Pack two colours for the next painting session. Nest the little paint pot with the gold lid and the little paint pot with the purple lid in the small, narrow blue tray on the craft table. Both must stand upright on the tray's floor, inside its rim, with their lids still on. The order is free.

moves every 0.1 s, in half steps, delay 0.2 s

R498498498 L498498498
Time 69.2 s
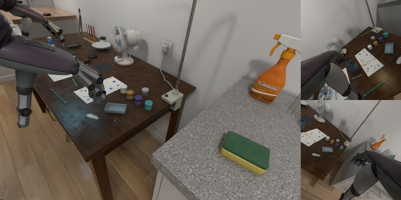C537 R459551311500600500571500571114t515476637i521609641m504609641r487610636l472611618e390466220 L398558405500600500429500429114t515524637i521391641m504391641r487390636l472389618e304471340

hold
Ri501500500r500488501l500497502
Ri502500500m501500500r501451491l498472508
Ri502500500m502500500r502429464l501433494
Ri502500500m502500500r504440438l505425460
Rr503471451l507454439
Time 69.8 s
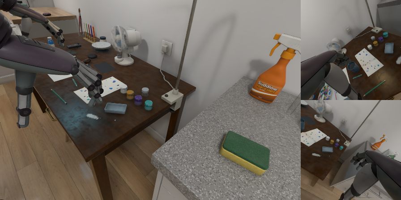C537 R459551311500600500571500571114t515476637i522609641m504609641r488591636l471603622e390466220 L397558405500600500429500429114t515524637i521391641m504391641r487390636l472389618e304471340

Rr502494476l504487456
Rr500499492l502502480
Rt500501500i500499500m500499500r500501494l501502494
R502502510t500511502i500488500m500488500r500501495
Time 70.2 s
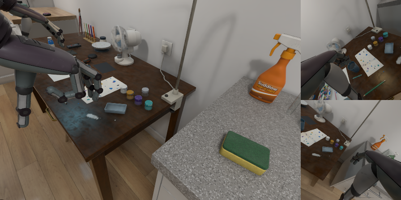C537 R459551311500600500571500571114t515475637i524609641m506609641r492531576l477530567e390466220 L397558405500600500429500429114t515524637i521391641m504391641r487390636l472389618e304471340

R509508526502500498500t500513502
R520516553t500515502i500489500m500488500
R529524579504500496500i500489500m500488500
R538532601506500494500i500488500m500488500
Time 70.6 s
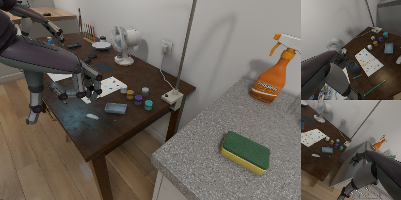C537 R460552312500600500571500571101t515483639i524599641m506600641r491532570l478532563e391466221 L397558405500600500429500429114t515524637i521391641m504391641r487390636l472389618e304471340

R542538615508500492500i500488500m500488500
R546542620508500492500t500504498i500488500m500488500
R546542622510500492500t500509499i500490500m500494500
R547544624510500492500t500511500i500495500m500495500
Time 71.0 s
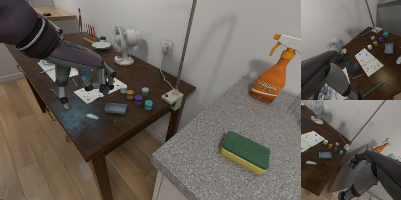C537 R466557327503600502571497571077t515493640i524585641m506586641r491532570l478532563e398468235 L398558405500600500429500429114t515524637i521391641m504391641r487390636l472389618e304471340

R546546622510500490500t500511500i500497500m500497500
R548548622510500490500t500502500i500497499m500496499r500500499l500500499
R548550622510500490500t500512500i499491498m500491498r500500497l500500497
R548552622510500490500t500502500i499500500m500499500r499500500l500499500
